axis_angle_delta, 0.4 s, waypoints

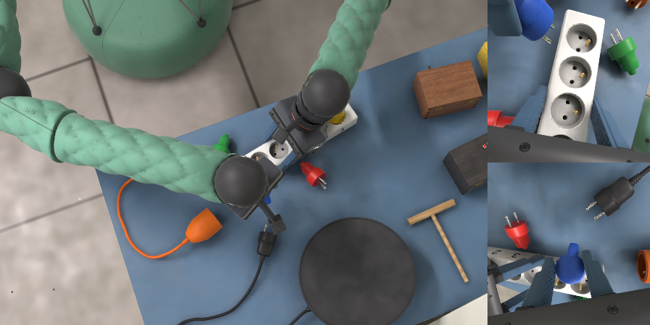R 943 13 889, -8 21 -97, 40 -89 -22, 35. L 863 71 835, 7 -52 -85, -99 -14 0, 54. Camera 1304 -104 2395, -28 7 -96, 39 92 -5

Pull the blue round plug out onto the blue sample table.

right position: 0.9 3.4 -3.9; rotation: -0.14 0.99 -0.01 12.9; gripper: 0.0
left position: 0.0 -0.1 -0.2; rotation: 0.89 0.20 -0.41 0.2; gripper: 4.4
